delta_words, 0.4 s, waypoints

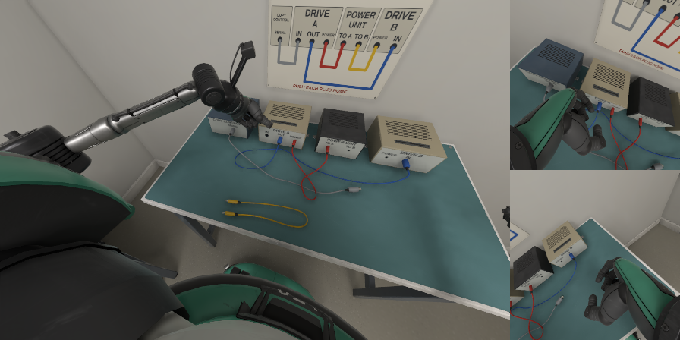R 451 329 123, -60 60 53, 80 43 42, 15, tips 17 26 106, 17 68 108, 6 44 74, -10 40 66, -22 39 59. L 31 333 412, 73 67 -13, 20 -39 -90, 15, tips 17 -25 106, 17 -68 108, 6 -43 74, -10 -40 66, -21 -39 59. Base. Head 22 48. Camera 500, -3 81 59, 100 4 0

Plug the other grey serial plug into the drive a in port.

R right 0 tipaway 0 open 1i500501500m500500499r500500501l500500500 L right 120 down 43 near 70 tipaway 8 cw 3 tipleft 1 open 1t500501500i500500500m500500500r500500500l500499500 B500500500
